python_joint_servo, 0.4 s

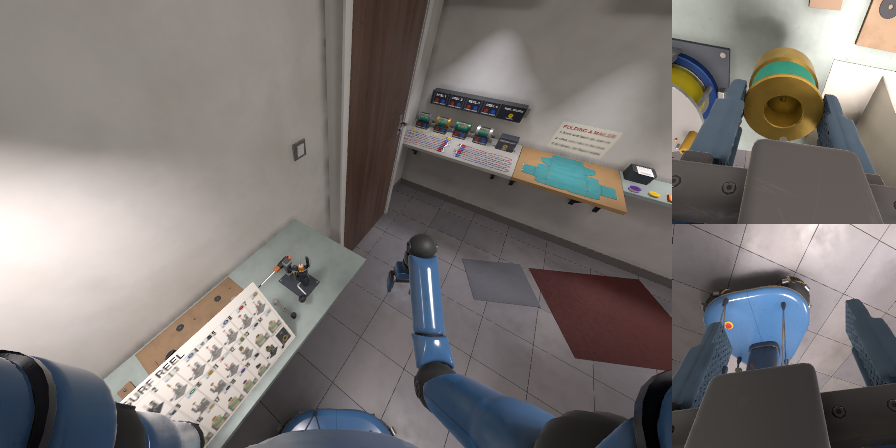R joints 1 14 101 0 -115 -1, 507 -224 234, 0 0 -100, 0 -100 0, 94. L joints 84 8 97 0 -105 -29, 123 619 171, 0 0 -100, 82 -57 0, 58. Torso joints 835. Base. Camera 110 3 962, 69 1 -72, 2 -100 0
right.servo_j([0.020, 0.245, 1.761, 0.000, -2.007, -0.020])
right.gripper.move(0.094)
left.servo_j([1.461, 0.146, 1.694, -0.005, -1.841, -0.502])
left.gripper.move(0.058)
torso.move(0.835)
base.move(0.000, 0.000, 0.000)

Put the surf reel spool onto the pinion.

right.servo_j([0.021, 0.245, 1.762, 0.000, -2.007, -0.021])
left.servo_j([1.216, 0.196, 1.740, -0.002, -1.916, -0.256])
left.gripper.move(0.049)
